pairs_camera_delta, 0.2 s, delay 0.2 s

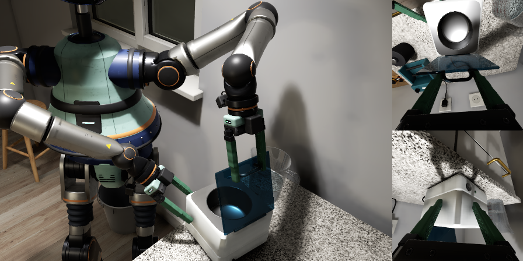R -14 209 918, 73 63 26, 19 -56 81, 69. L 120 91 764, 14 94 30, 83 -28 48, 67. Camera 771, 4 -83 -56

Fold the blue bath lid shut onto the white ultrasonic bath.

R: position x=+2 y=-1 z=-1 grip=-2 | L: position x=-38 y=+3 z=+71 rotation rx=+7.3 ry=-2.4 rz=+4.0 grip=-2
